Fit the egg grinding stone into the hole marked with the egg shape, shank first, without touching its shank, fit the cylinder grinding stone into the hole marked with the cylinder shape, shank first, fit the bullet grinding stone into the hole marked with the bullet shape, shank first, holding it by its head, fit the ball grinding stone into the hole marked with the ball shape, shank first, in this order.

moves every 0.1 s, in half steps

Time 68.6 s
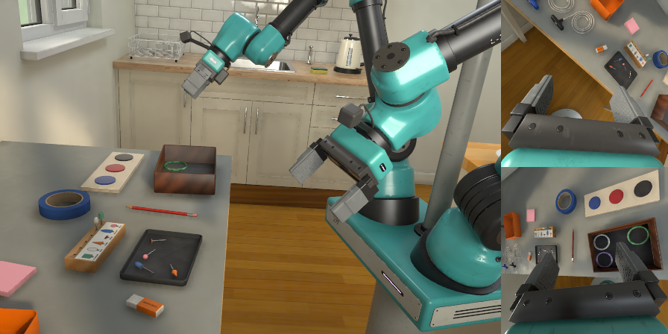C522 R464564532441575472493530595094 L530572403434570474448482584094

R500500500500500500460
R494504493503500499460
R484512482505502498460
R470526465509504495460
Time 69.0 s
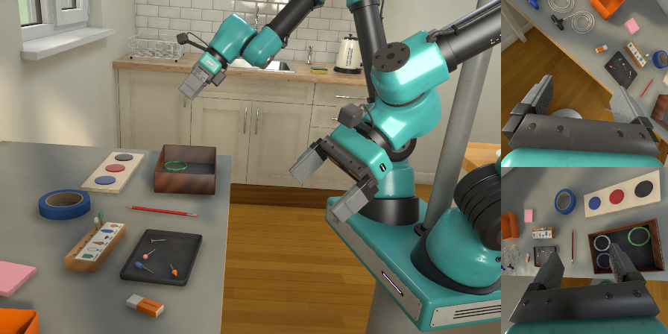C522 R461566529441577475495527596071 L530572403434570474449482584094

R456538447514506493460
R448546435516508494460
R445548427517508497460
R448548422517508501464
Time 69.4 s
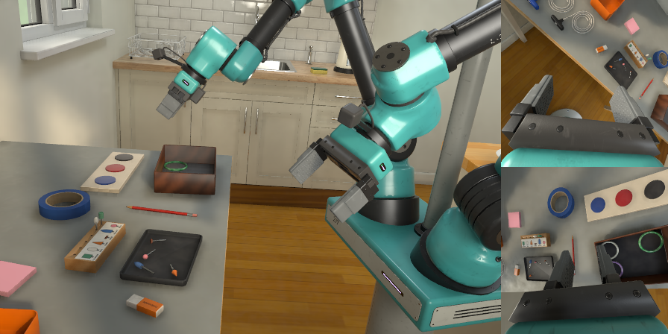C522 R450576514443582487501516599035 L530572403434570474448482584094

R451546419516508503500
R455546414516508507500
R458544413515508511500
R463544411512506512500
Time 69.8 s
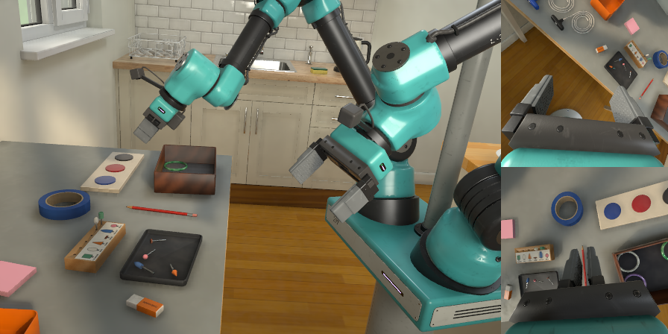C522 R440586496439579500506504600013 L530572403434570474448482584094

R467544408511506514500
R473542404510506518500
R477540404506504520500
R482540404504502521500
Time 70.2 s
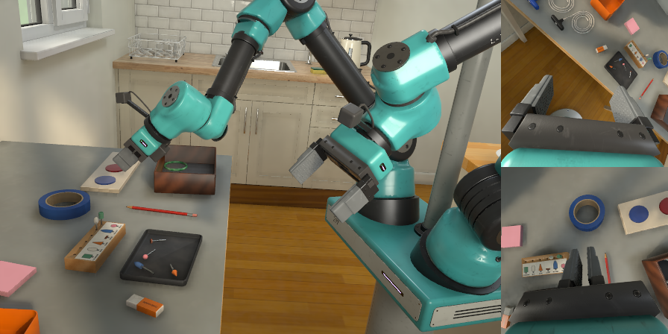C522 R434596475429570508510499599013 L530572403434570474448482584094

R487542402504502521500
R494538410502502521500
R498534418498500519500
R495530438498498514500
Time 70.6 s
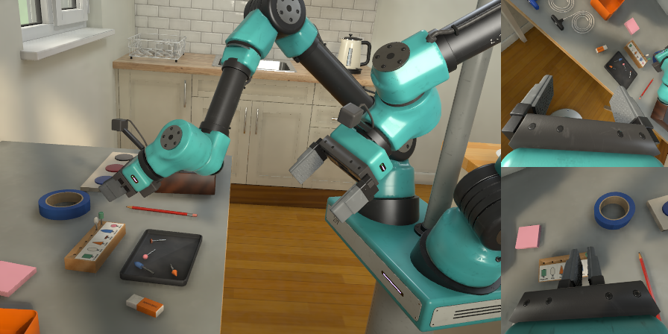C522 R433604456420559509511500599013 L530572403434570474448482584094

R489530462500498511500
R484528482
R485524493
R489516500
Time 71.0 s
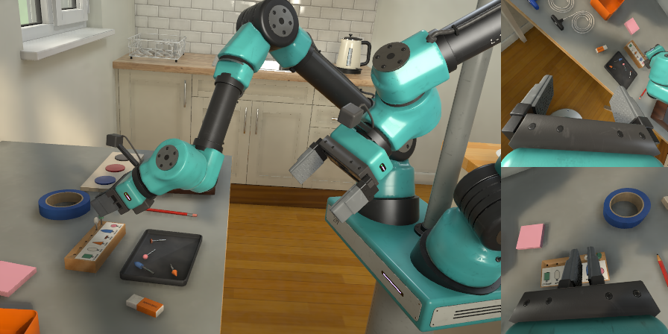C522 R430609452418557509511500599013 L530572403434570474449482584094

hold
hold
hold
hold
R493506501
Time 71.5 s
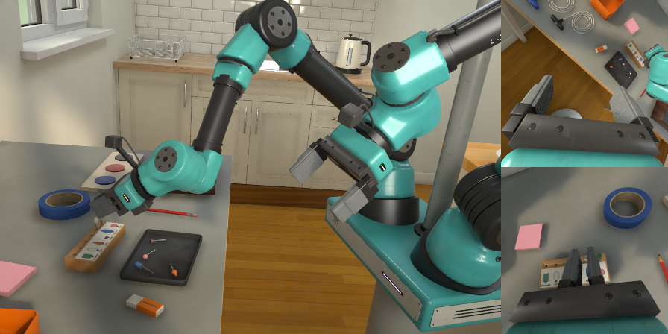C522 R429610453418557508510500599013 L530572403434570474449482584094

R488514501
R486518502
R487516501
R488514501
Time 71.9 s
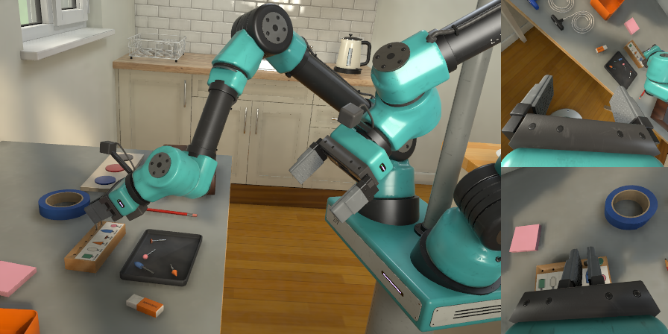C522 R426613453418557508510500599013 L530572403434570474449482584094

R491512500
hold
R497502501
R500500500500500500497
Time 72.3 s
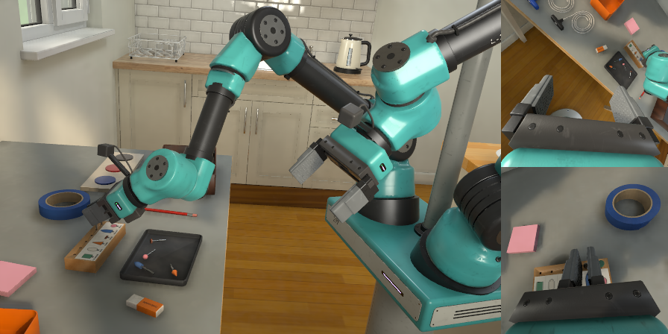C522 R425614453418557508510500599012 L530572403434570474449482584094

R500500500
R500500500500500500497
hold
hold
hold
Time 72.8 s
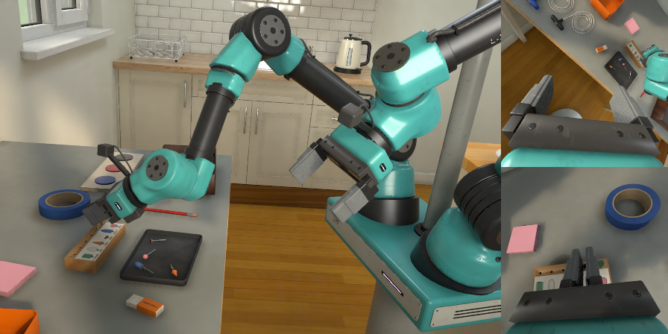C522 R425615453418557508511500599009 L530572403434570474449482584094

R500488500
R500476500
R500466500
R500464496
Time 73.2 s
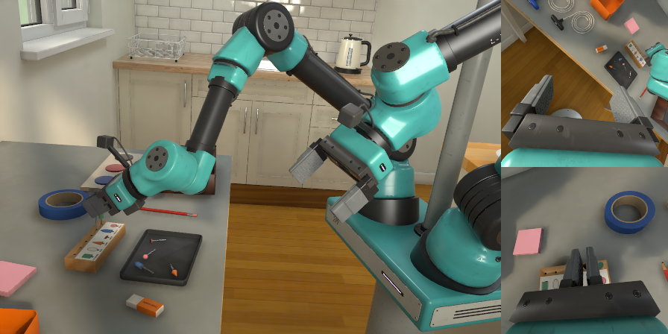C522 R425609453418557508510500599010 L530572403434570474449482584094

R498466471500500500507
R496476446
R494488431
R493496433
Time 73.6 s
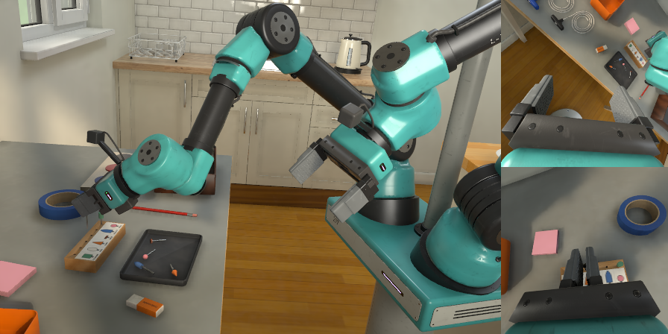C522 R424605441418557508511500599009 L530572403434570474448482584094

R497508448
R499512469
R498516486
R499518493
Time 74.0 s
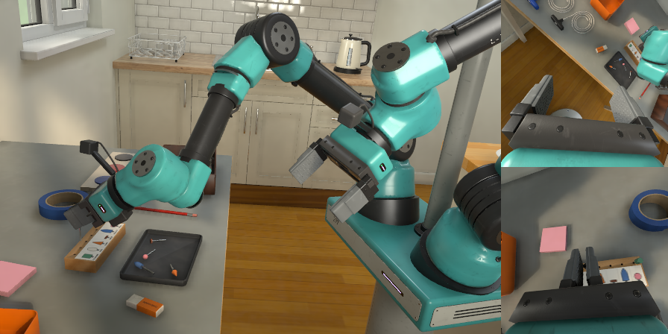C522 R424607436418557509511500599009 L530572403434570474449482584094

R499514497
hold
hold
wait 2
R500504500
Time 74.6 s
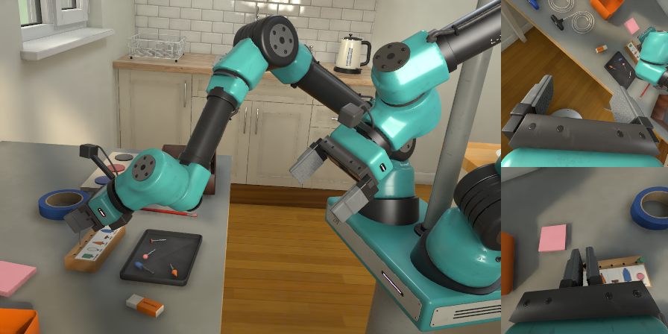C522 R424609435418557508511500599009 L530572403434570474449482584094

R500510500501500498500
R500510500
R500508500
R500510500
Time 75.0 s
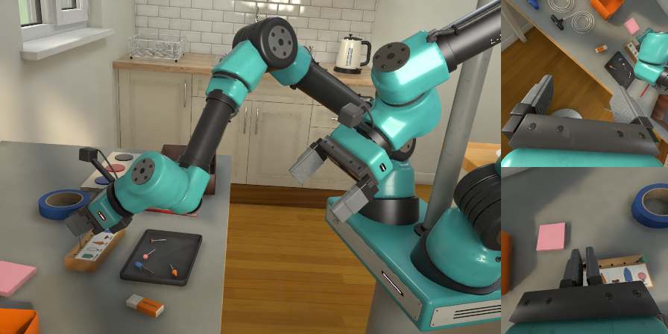C522 R424611435418557509511500599009 L530572403434570474449482584094

R500510500
R500512500
R500512500
R500512500
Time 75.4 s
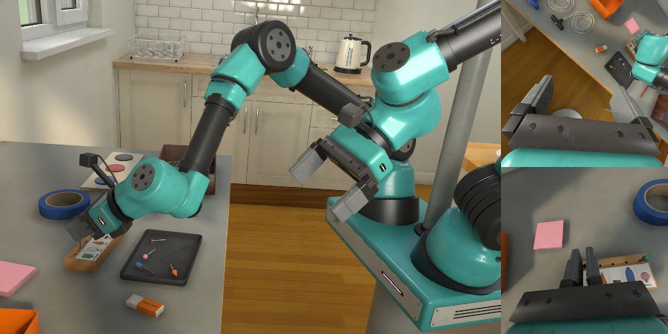C522 R424613435418557509511500599009 L530572403434570474449482584094

R500510500
R500508500
hold
hold
R500500500500500500510
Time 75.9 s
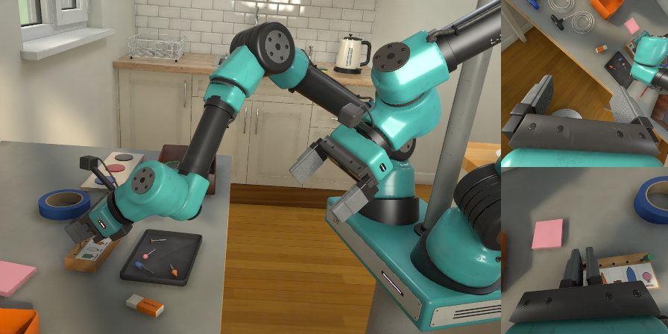C522 R423615435418557509511500599009 L530572403434570474449482584094

R500500500500500500507
hold
hold
hold
hold
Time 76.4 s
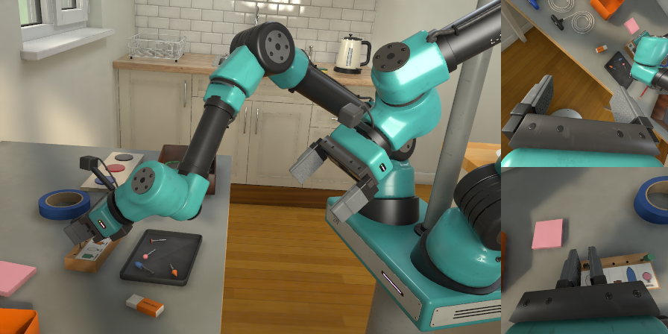C522 R423615435418557509511500599016 L530572403434570474449482584094

R509490500
R519478502500500500497
R521472516
R521476536
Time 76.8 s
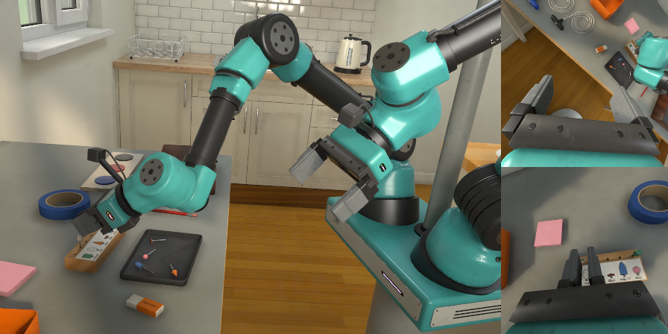C522 R427610438418557508510500599013 L530572403434570474449482584094

R521476560
R522478578
R520482582499500502500
R516490571
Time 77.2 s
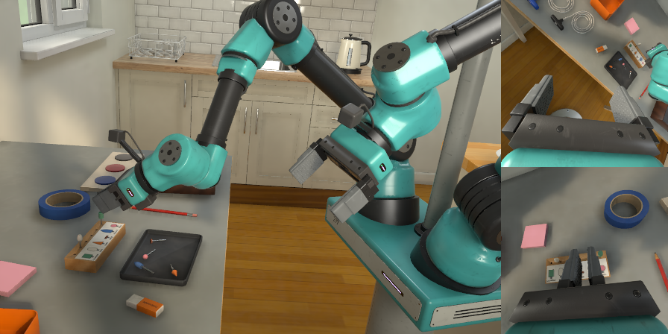C522 R432606453418556508510501599013 L530572403434570474449482584094

R504504550
R490516528
R484522510
R488518503
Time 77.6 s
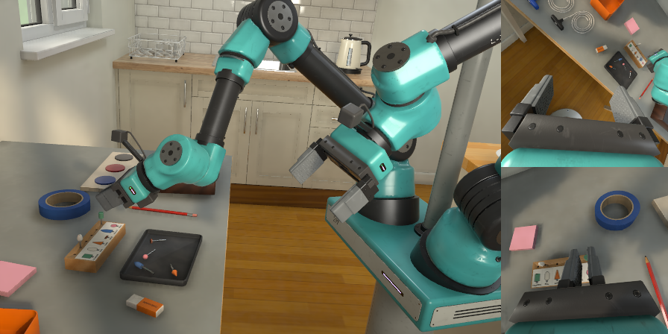C522 R430609459418556508510500599013 L530572403434570474449482584094

R493510501
R496504500
hold
R500500500
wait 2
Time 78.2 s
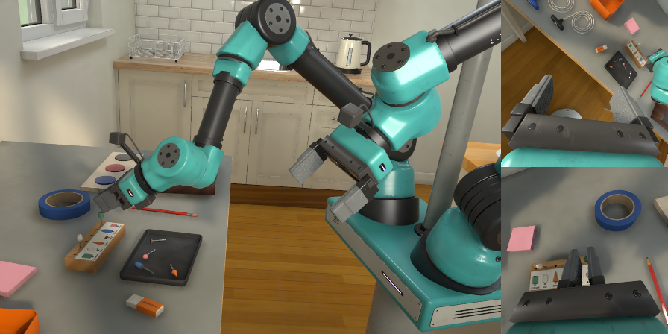C522 R430610459418556508510500599013 L530572403434570474449482584094

R496508500
R491514500
R489516500
R489514500498500499500
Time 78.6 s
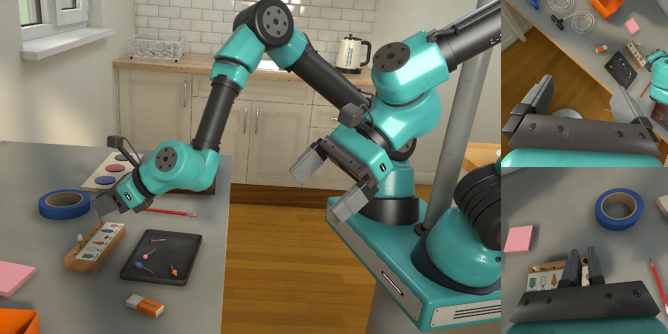C522 R428612459418557508510500599013 L530572403434570474449482584094

R488514501
R490512502
hold
R498502499
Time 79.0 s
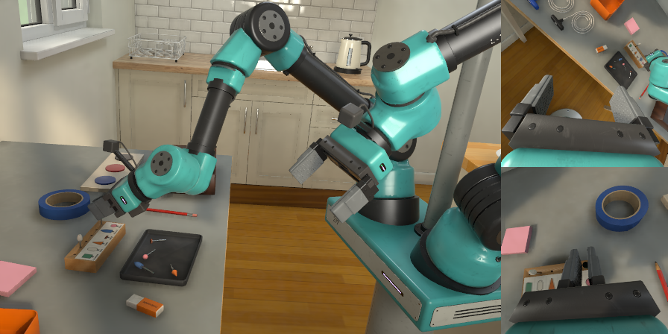C522 R426614459418557508510501599013 L530572403434570474449482584094

R500500500500500500497
hold
R500500500500500500497
hold
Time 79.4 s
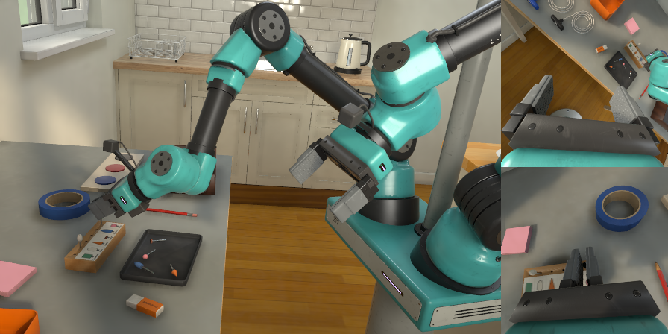C522 R426614459418557508511501599009 L530572403434570474449482584094

hold
hold
R500490500
R500478500
R500468500
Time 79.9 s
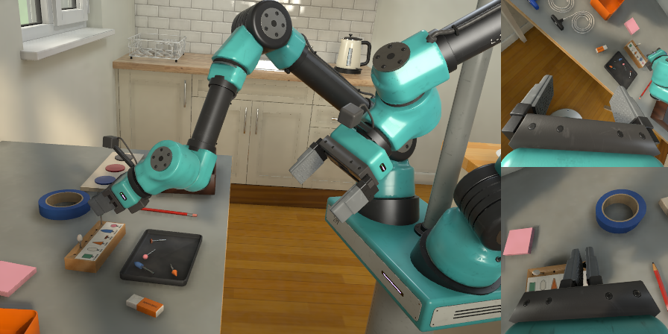C522 R426611459418557508510501599009 L530572403434570474449482584094

R500462500
R499446497
R499436488
R497450457
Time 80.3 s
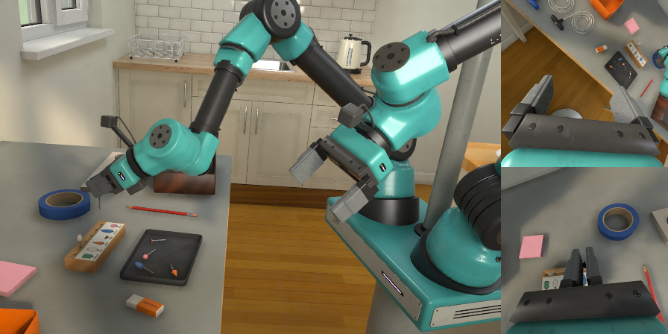C522 R426600457418557508510501599009 L530572403434570474449482584094

R494478425
R492496405
R493498409
R493500418
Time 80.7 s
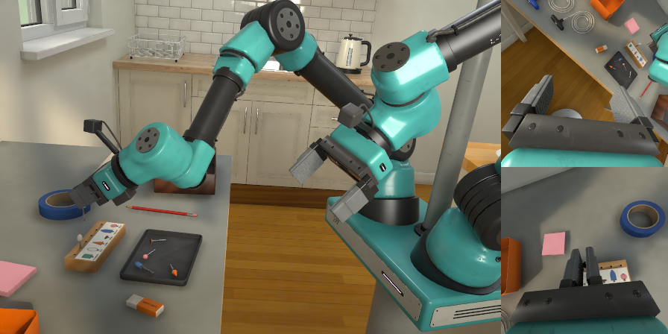C522 R424598438418557508510501599009 L530572403434570474448482584094

R494500436
R497506459
R498514475500500500500
R499522487
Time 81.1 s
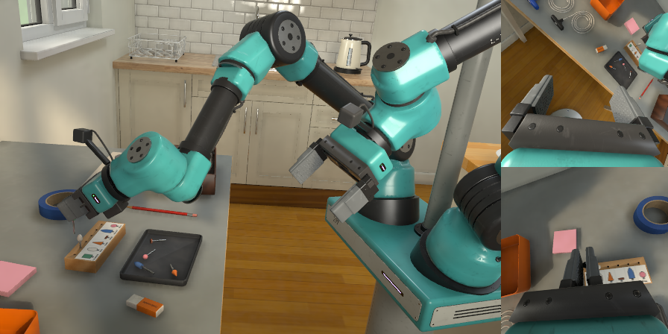C522 R423601429418557508511501599009 L530572403434570474449482584094

R501526494
R500526500
R500528500
R500528500
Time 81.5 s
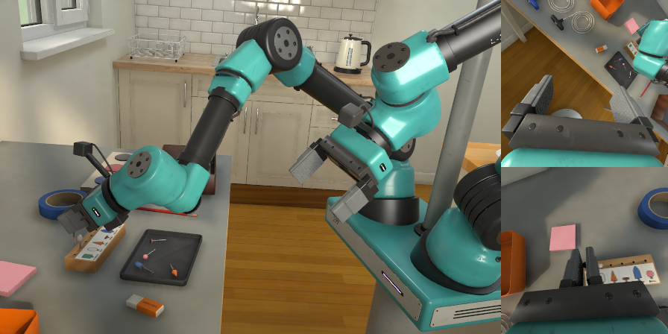C522 R423606429418557508511501599009 L530572403434570474449482584094

R500522500
R499512502
hold
hold
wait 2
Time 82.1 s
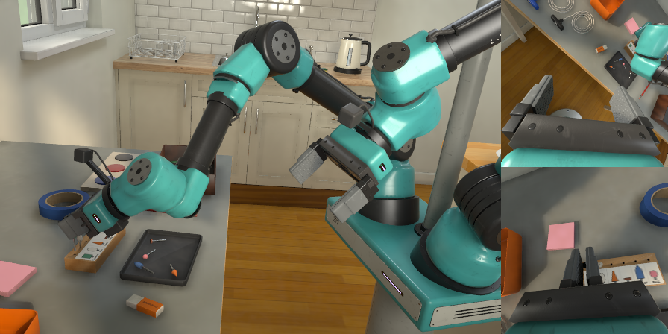C522 R423609429418557508511501599009 L530572403434570474449482584094

R498506499
R498510499
R500512500
R500508500
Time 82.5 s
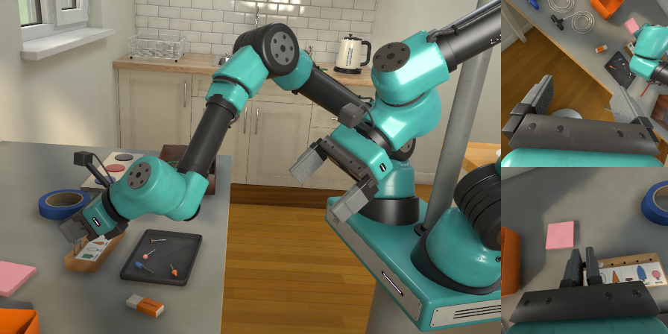C522 R423611429418557508511501599009 L530572403434570474449482584094

R500510500
R500510500
R500512500
R500512500
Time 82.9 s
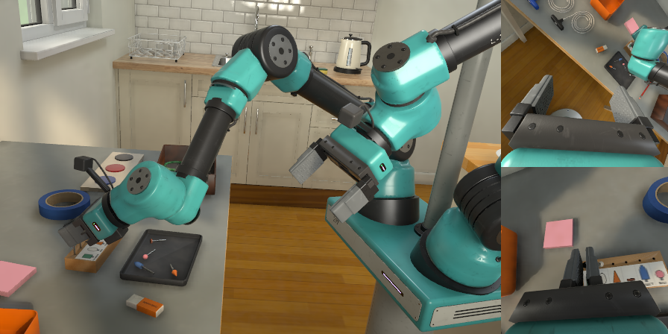C522 R423613429418557508511501599009 L530572403434570474449482584094

R500512500
R500510500
R500506500
hold
hold
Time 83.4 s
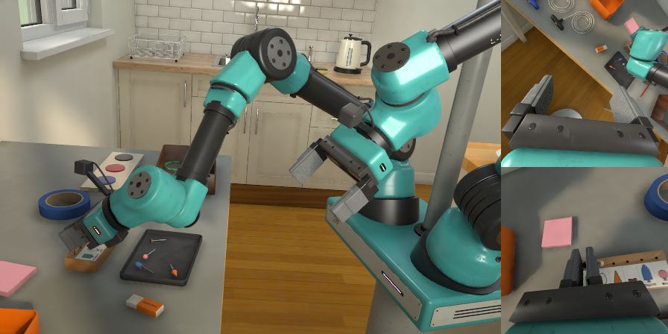C522 R423614429418557508511501599009 L530572403434570474449482584094

R500504500503500499504
hold
R500500500500500500500
hold
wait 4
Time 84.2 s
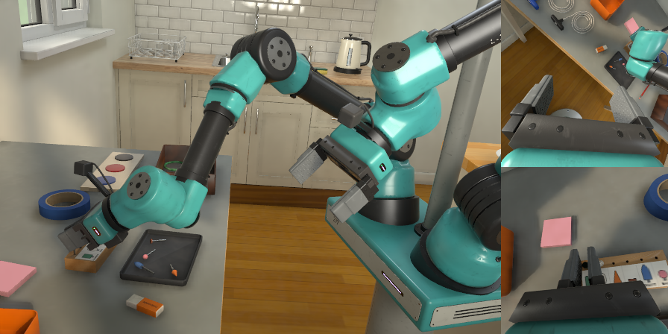C522 R423615429418557509511500599013 L530572403434570474449482584094

R507486499 L486502496495502496460
R515472500 L467502492491504491460
R516464507500498500500 L445506486487506485460
R510464522 L429510483484508477460
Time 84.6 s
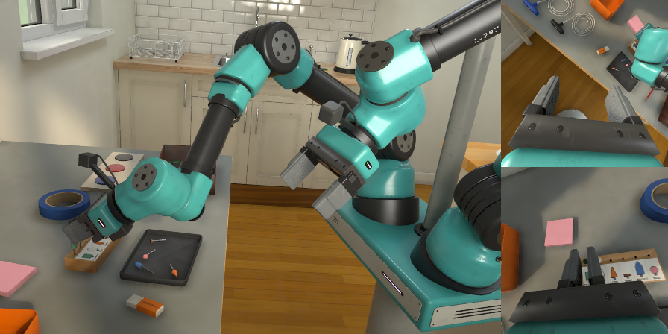C522 R426610430418557508510500599013 L523573401437573472450491586072

R500466553499496497500 L419514485481510474460
R493466580500492496500 L417518489480512471460
R489462598500490496500 L418522496483514470500
R488462600500490496500 L422528498487514470500
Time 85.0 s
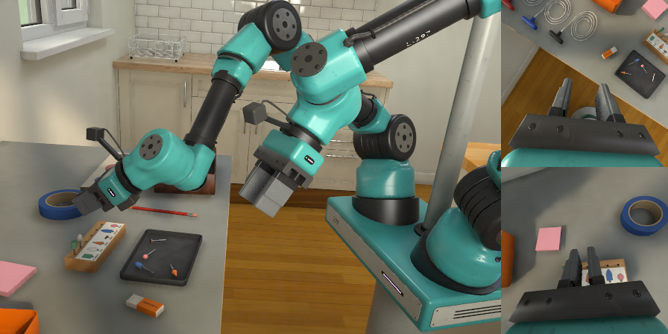C522 R425602445419559504505500600013 L505577399451581466458513590036

R487462602500492496500 L428530505489516471500
R489462603502492496500 L428534509490518469500
R489460603499490497500 L433534514492520468500
R488462600500490496500 L437538518496520470500
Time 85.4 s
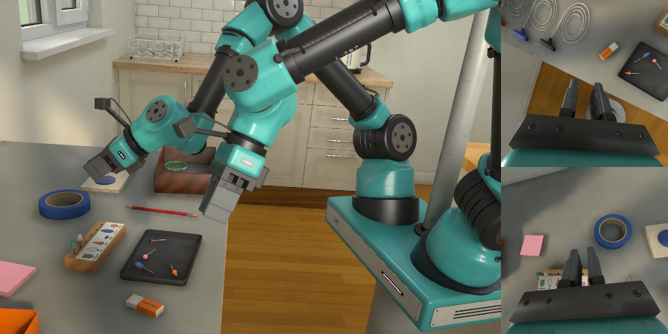C522 R423593467420561498498500600013 L490584401467588466475527593023

R487460602500490496500 L440540521500520471500
R490462601500490496500 L443542525502522472500
R489462598499492497500 L447540529502522472500
R489464592499492497500 L448542532503524473500
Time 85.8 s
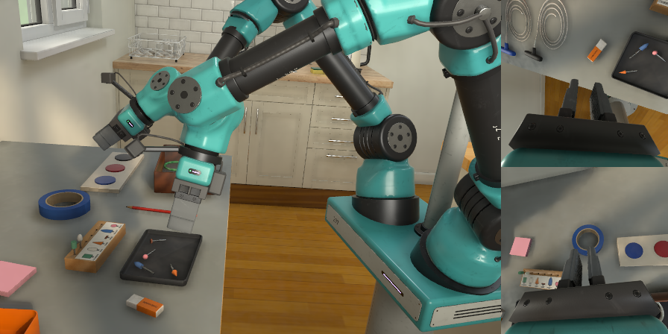C522 R421585489422563493491501600013 L478593406482594470497530595023

R491470579502492496500 L452544533507524475500
R494476563502494496500 L456544535509524475500
R495484546 L457544538509526475500
R498488530500498500500 L460546541511526476500
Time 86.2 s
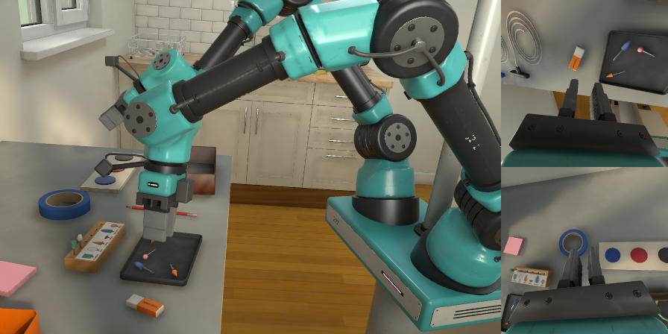C522 R419580502424564490487500599013 L469601413495597477518524596023

R498494514500498500500 L464546541512526477500
L466544542514526478500
L470540542514524482500
L475536537514520484500
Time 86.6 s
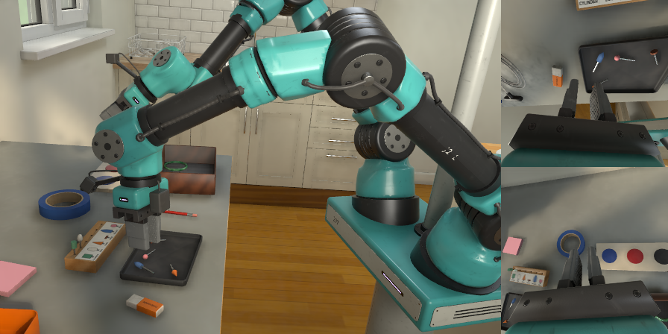C522 R419579505424564489486500599013 L460612423509599487541508591023

L481534527509514489500
L488534517507510494500
L496532509
L499526502
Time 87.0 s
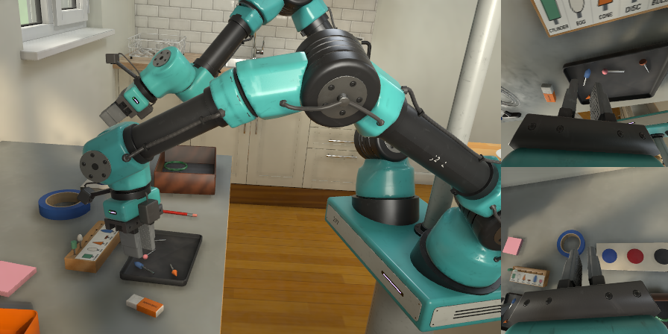C522 R419579505424564489486500599013 L458619427514599492549500587023

L500514500500500500500
hold
hold
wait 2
L502508501500500500497
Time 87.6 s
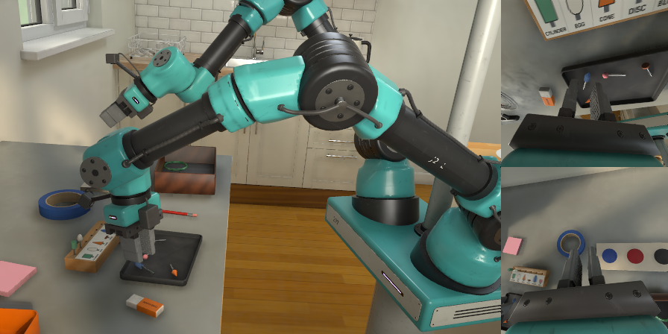C522 R419579505424564489486500599013 L458621428514599492549500587023

L502514501
L502518501
L502518501
L502518501
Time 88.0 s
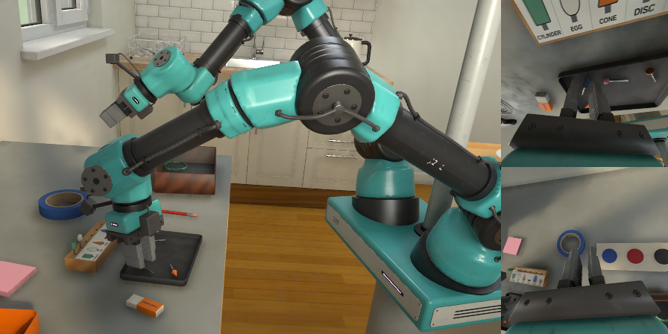C522 R419579505424564489486500599013 L458625428515599492549500587020

L502516501
L500512500500500500497
L500510500
hold
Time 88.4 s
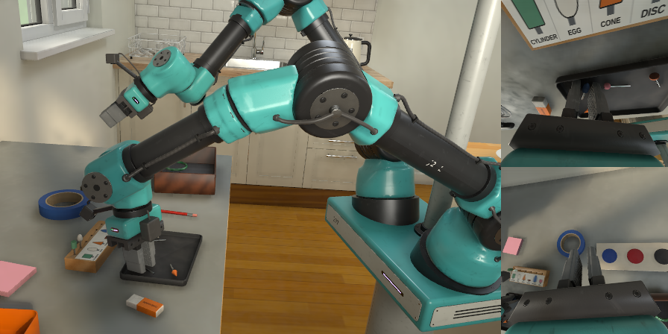C522 R419579505424564489486500599013 L458628428515599492549500587017

hold
L500500500500500500497
hold
L500500500500500500497
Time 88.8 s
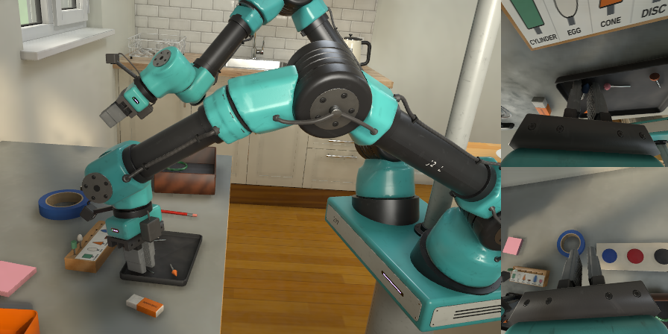C522 R419579505424564489486500599013 L458628428515599492549500587011

hold
L500500500500500500497
hold
hold
hold
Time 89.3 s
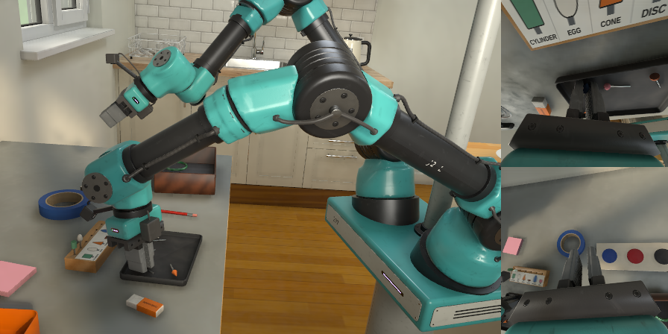C522 R419579505424564489486500599013 L458628428515599492549500587009

L500484500
L499468502
L497462503496498505500
L494466504493496510500
